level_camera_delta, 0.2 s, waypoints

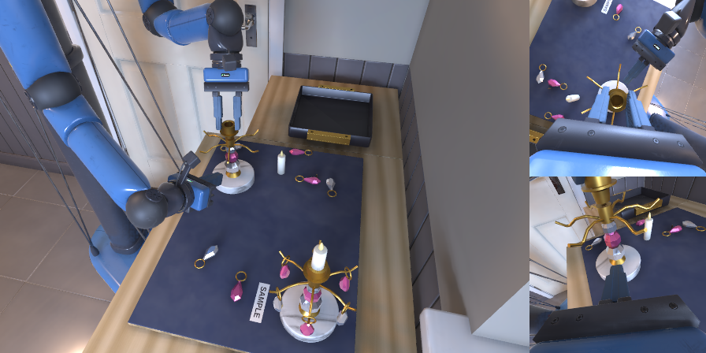R -119 597 589, 46 44 77, 86 -1 -51, 0. L -85 475 645, 0 88 -47, -100 0 2, 31. Base. Camera 668, 0 71 71, 100 0 0

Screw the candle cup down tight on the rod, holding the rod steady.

R507508510 L499503500501521500469 B500500500
